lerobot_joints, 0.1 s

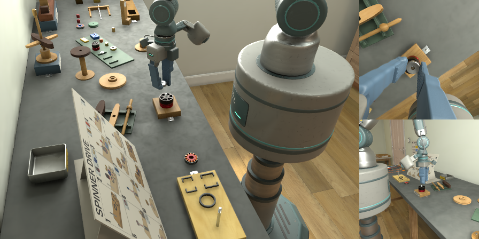R joints 20 33 135 0 12 -149, 378 -127 99, -1 0 -100, -78 -63 0, 26. Torso joints 260. Base. Camera 501 797 704, -14 -76 -64, -99 17 2
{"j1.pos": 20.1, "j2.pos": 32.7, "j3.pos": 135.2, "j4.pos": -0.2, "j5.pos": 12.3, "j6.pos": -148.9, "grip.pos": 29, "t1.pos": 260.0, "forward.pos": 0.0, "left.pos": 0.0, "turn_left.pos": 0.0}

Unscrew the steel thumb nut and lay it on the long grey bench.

{"j1.pos": 23.3, "j2.pos": 34.1, "j3.pos": 130.0, "j4.pos": 0.3, "j5.pos": 16.1, "j6.pos": -130.5, "grip.pos": 0, "t1.pos": 260.0, "forward.pos": 0.0, "left.pos": 0.0, "turn_left.pos": 0.0}
